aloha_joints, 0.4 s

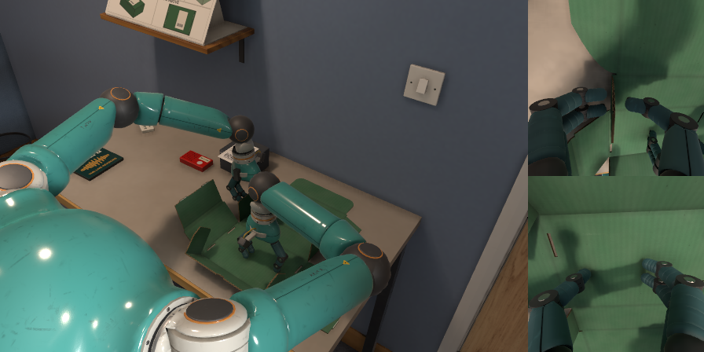R joints 93 38 -70 97 76 -88 -12, 475 -24 19, 1 1 -100, -1 100 1, 72, tips 0 -45 145, 12 44 146, -12 44 146. L joints 110 47 -95 72 -73 66 -46, 602 117 42, 0 -14 -99, -1 -99 14, 22, tips 0 20 129, 12 -19 130, -12 -20 130. Torso joints 405. Base. Camera -147 -479 871, 64 47 -61, 60 -80 2
[1.924, 0.829, -1.660, 1.261, -1.273, 1.148, -0.807, 0.18, 0.000, 0.020, 0.129, 0.012, -0.019, 0.130, -0.012, -0.020, 0.130, 1.631, 0.658, -1.229, 1.686, 1.324, -1.532, -0.217, 0.57, 0.000, -0.045, 0.145, 0.012, 0.044, 0.146, -0.012, 0.044, 0.146, 0.405, 0.000, 0.000, 0.000]

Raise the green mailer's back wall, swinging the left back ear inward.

[1.921, 0.828, -1.655, 1.256, -1.275, 1.153, -0.811, 0.11, 0.000, 0.016, 0.129, 0.012, -0.014, 0.130, -0.012, -0.015, 0.130, 1.621, 0.648, -1.246, 1.675, 1.309, -1.525, -0.219, 0.58, 0.000, -0.044, 0.146, 0.012, 0.048, 0.148, -0.012, 0.044, 0.147, 0.405, 0.000, 0.000, 0.000]
